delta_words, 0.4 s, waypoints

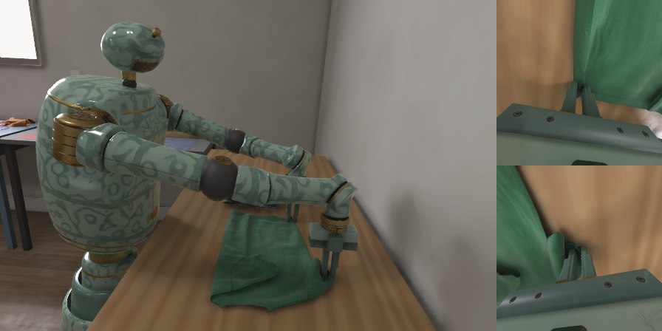R 227 486 680, 0 100 -8, 100 -1 -8, 10. L 171 486 966, 1 100 -1, -100 1 7, 11. Base. Camera 501, 1 30 95, 100 -5 0

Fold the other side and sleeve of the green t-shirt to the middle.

R left 3 down 3 tipaway 0 close 3 L left 4 down 3 tipaway 0 close 7 B500500500
